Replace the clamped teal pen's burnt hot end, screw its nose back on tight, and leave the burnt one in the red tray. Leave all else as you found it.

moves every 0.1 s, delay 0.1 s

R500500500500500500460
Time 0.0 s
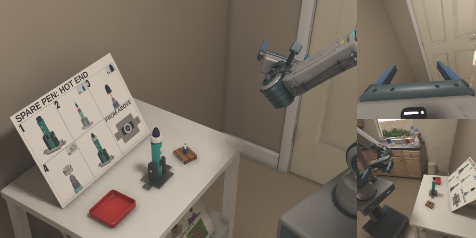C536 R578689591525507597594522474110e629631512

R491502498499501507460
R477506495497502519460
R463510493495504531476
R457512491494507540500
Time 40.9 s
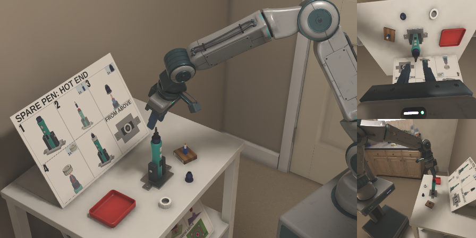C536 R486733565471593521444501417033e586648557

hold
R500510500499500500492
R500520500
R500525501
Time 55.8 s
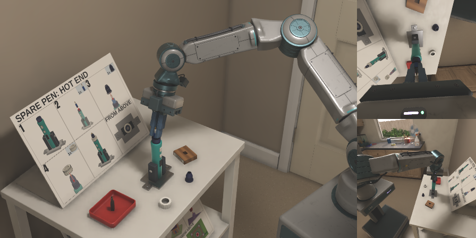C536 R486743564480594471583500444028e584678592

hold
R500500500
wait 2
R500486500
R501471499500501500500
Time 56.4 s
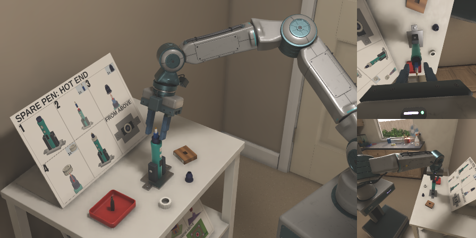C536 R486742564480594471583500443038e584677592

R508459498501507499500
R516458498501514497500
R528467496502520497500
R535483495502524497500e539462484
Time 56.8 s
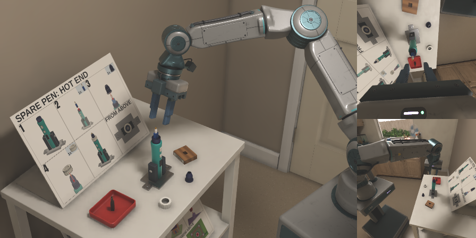C536 R490727564479594475574499433038e588669588

R538506495502528497500e538465482
R534526496502532497500e530469478
R527542498502535498500
R519550499502536500500
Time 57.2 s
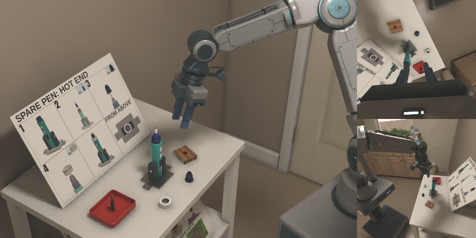C536 R506735561474596490534499406038e604651576

R513554501502536501500
R508555501501535503500
R505554502501532504500
R503551502500527504500
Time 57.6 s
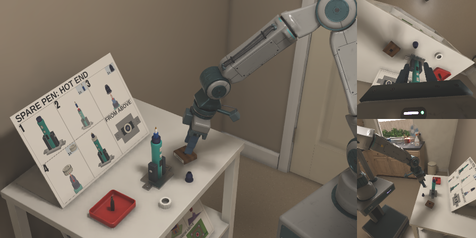C536 R510758562470595505485501401038e595646563

R501542501500518503500
R500532501500510502500
R500518501501505501500
hold
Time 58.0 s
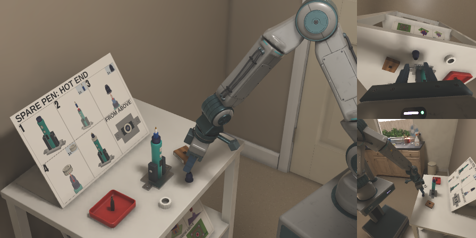C536 R510772562468594511467500406038e584648557

hold
hold
R500510500500499500497
R500520500e485508499
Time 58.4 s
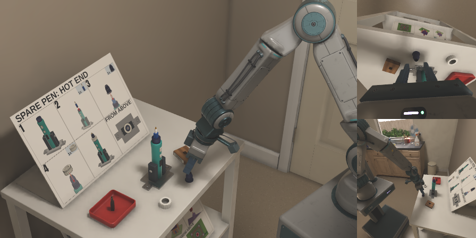C536 R510773562468594511467500406035e583648556

R500524500e481510496
R500520500e483508493
R500514500e486506492
R500510500e490504494
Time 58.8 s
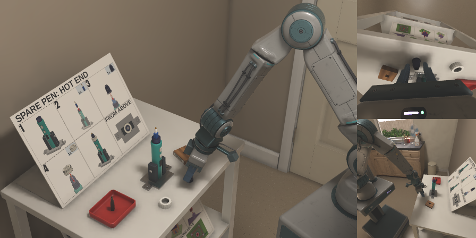C536 R510781562468594511468500405035e576652554

Re495502496
R500501500
hold
hold
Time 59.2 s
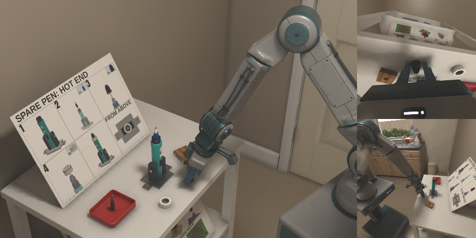C536 R510783562468594511468500405035e575652553

R500500501500500500465
hold
hold
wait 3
R501485499
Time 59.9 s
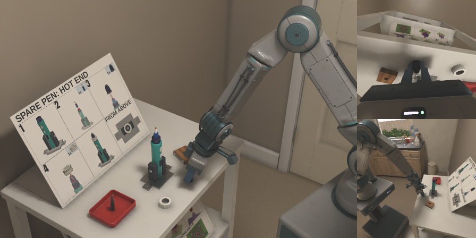C536 R510783562468594511468500405019e575652553

R501469499
R501454499e538483515
R501448499e541483511
R501444498
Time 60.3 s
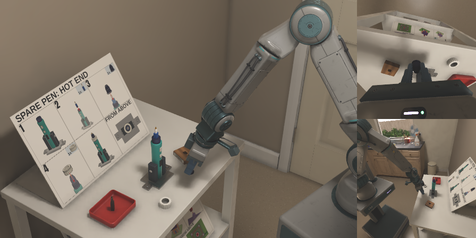C536 R510769562468594511467500405019e589646557

R501443497499499500500
R498443496
R494444497499499500500
R484447499500499500500
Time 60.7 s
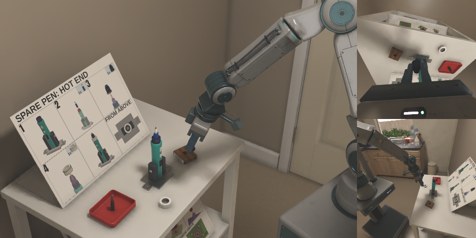C536 R510745561468594511468500405019e602639554

R473453502500499500500e499502505
R460466506500499500500
R453479509500499500500
R455496509
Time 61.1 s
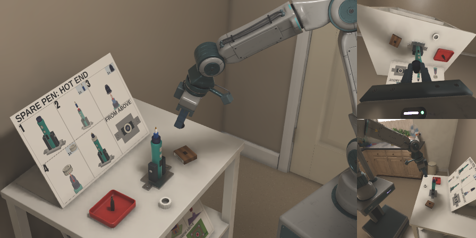C536 R498728563468594510470500405019e597643558

R464510507
R480520505
R493522502
R500515500
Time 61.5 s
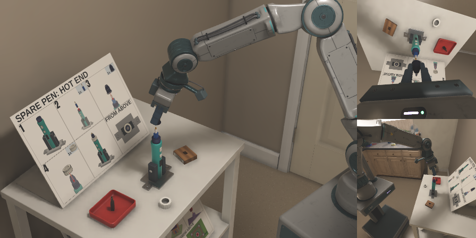C536 R485732565468594510470500405019e587649562

R501506500
hold
hold
hold
R500502501
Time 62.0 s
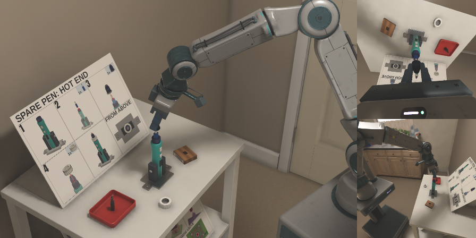C536 R486735565468594510470500405019e587649562

R500504501
R500505501
R501505500
R501505500
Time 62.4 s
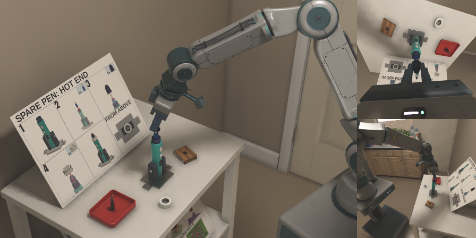C536 R486737565468594510470500405019e587650563

R500505500
R500505500
R500505500
R500505500
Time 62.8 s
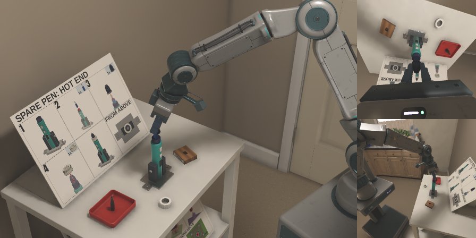C536 R486739565468594510470500405019e586650563

R500505500
R500505500
R500505500
R500505500
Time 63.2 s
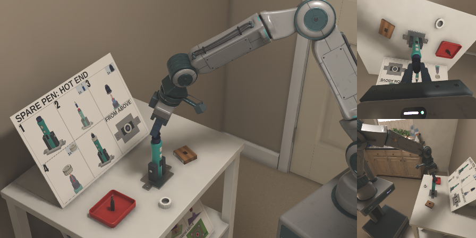C536 R486741565468594510470500405019e585651563

R500505501
R501505501
R501505500
R500503500
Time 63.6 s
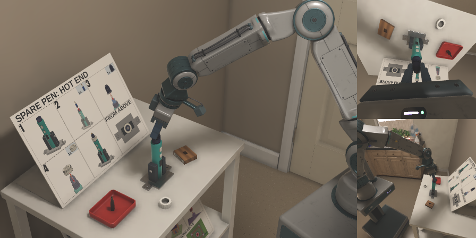C536 R486743566467594510470500405019e585651563

hold
R500502500
hold
R500500500
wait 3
R500500500500500500532
hold
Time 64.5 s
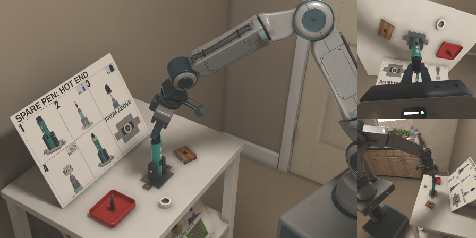C536 R486743565468594510470500405019e585651563

hold
hold
hold
hold
R500487500
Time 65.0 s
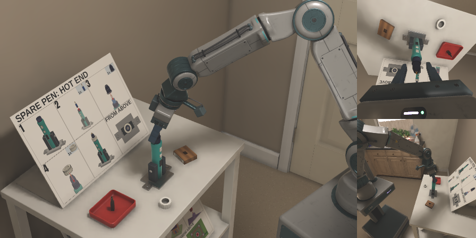C536 R486743565468594510470500405051e584651563

R500473499500499500500
R502462494502493498500
R504462487503486495500
R505475476504480493500
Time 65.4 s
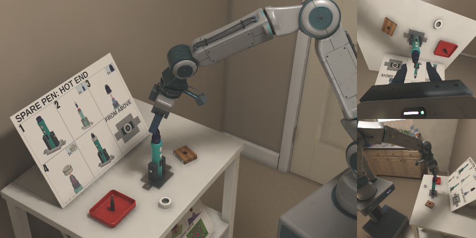C536 R486730563469595509480503402051e588648561

R507492467505477492500
R509514461506471490500e488507502
R509530460506465489500
R508542466505462488500
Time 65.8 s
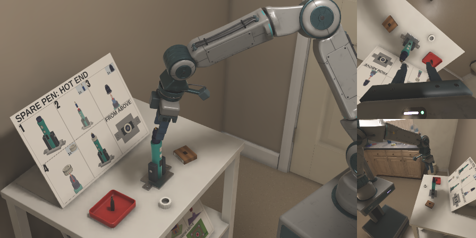C536 R489731550478597507514511402051e586649560

R507547471504461488500
R506551478502461489500
R505553484501462490500
R504553489500466491500e472537517
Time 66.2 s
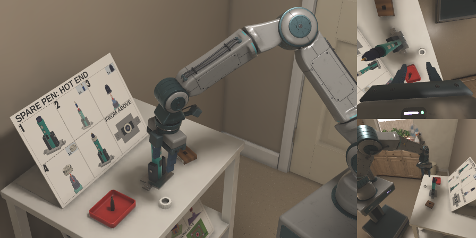C536 R492754538492600502571507430051e572662567

R503552492499471493500e475537515
R502543496499480495500e481530510
R502532499500489497500
R501517500500496499500
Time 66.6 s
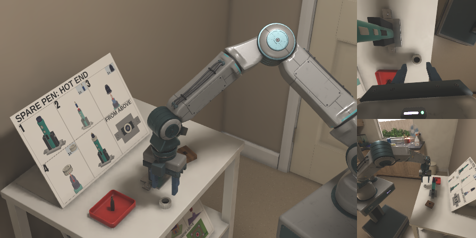C536 R493772536500600500589500455051e563675571

hold
hold
hold
R500509500500500500496
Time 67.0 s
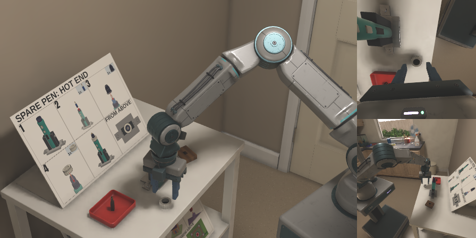C536 R493773536500600500590500456051e563676571

R500518500
R499522500
R499518500
R500514500
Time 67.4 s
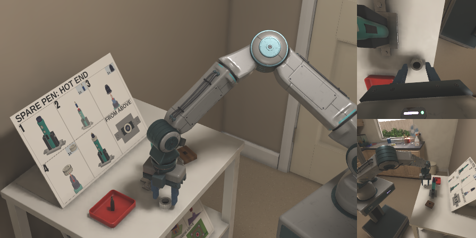C536 R493781536500600500590500456047e560679571

R501510500
hold
R500501500
hold
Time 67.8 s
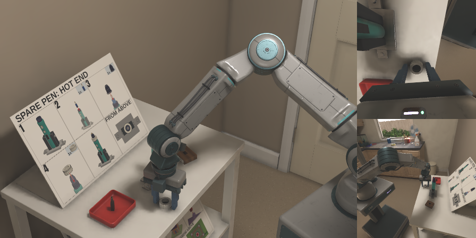C536 R493784536500600500590500456047e559680571

hold
R500500500500500500460
R500500500500500500460
R500500500500500500460
R500500500500500500490
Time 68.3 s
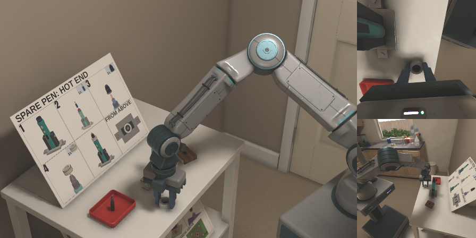C536 R493784536500600500590500456034e559681571

R500500500500500500490
R500500500500500500490
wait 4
R501484500500498500500
R501468500500495500500e512486503
R503453502500489500500e518481505
R504447505500481500500e521480506
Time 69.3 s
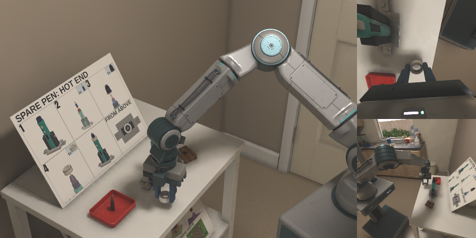C536 R493773536500600500593500463034e563676572

R507443507500475500500e524480507
R509444510500472499500
R511446516499470499500
R510448521499469499500
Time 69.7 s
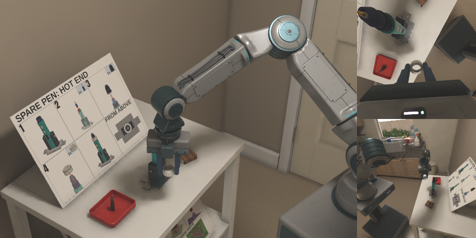C536 R496749541500600500600500501034e574668575

R506451528500468500500
R497456534500469500500e512502513
R485467539500471499500e498513512
R475480542500473499500
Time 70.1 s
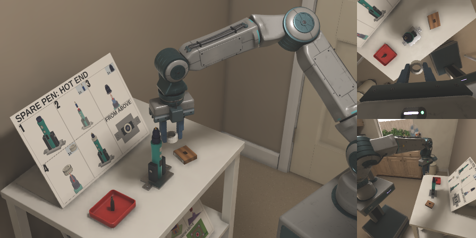C536 R496731554500600500590501544034e579668580

R473498535500478500500
R477512525501485500500
R487522514501492500500
R494524505
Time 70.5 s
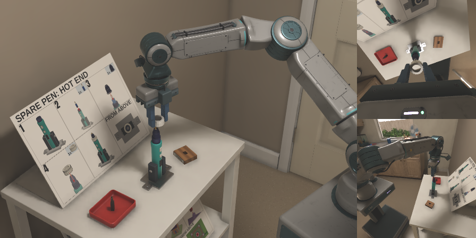C536 R487733565500600500577500563034e573676582

R499517501
hold
hold
hold
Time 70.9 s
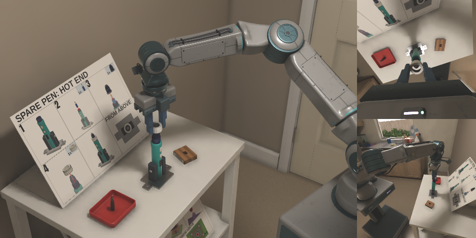C536 R487738565500600500577500564034e572677583

hold
R500502499
R500504499
R500505500
R500505500
R500506500
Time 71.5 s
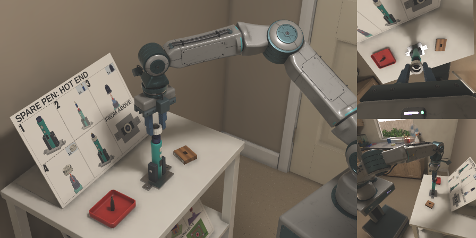C536 R486740565500600500577500564034e572678583

R500506500
R500506500
R500505500
R500505500e499506504
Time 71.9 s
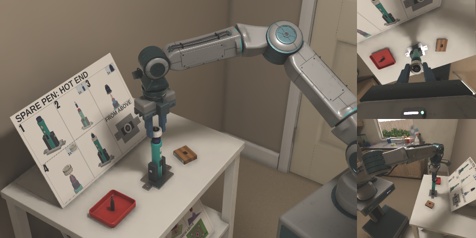C536 R486742565500600500577500564034e572679583

R500505500e500505504
R500506500
R500505500
R500505500
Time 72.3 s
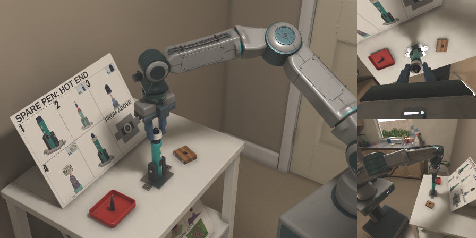C536 R486744565500600500577500564034e571680584

R500505500
R500504500
hold
hold
R500502500500524500500
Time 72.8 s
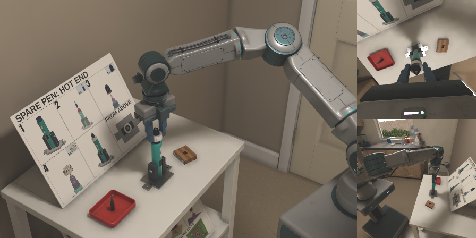C536 R486745565500600500577500564034e571680585

R500502500500548500500
R500502500500561500500e501487491
R500502500500562500500
R500502500501562500500
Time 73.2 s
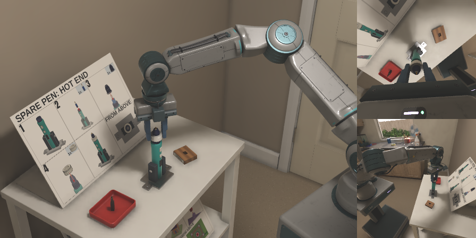C536 R486745565500600500600500504034e572675581

R500502500501562500500e501487488
R500502500500562500500
R500502500500562501500
R500501500501562501500
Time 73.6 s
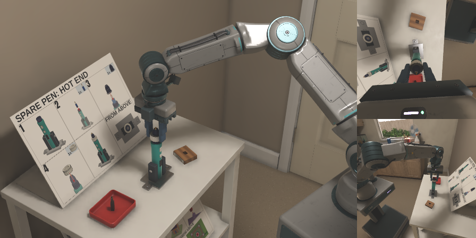C536 R486745565500600499567500426034e572669575

R500501500500562500500e499489486
R500501500500562500500
R500501500500561500500
R500501500500561500500
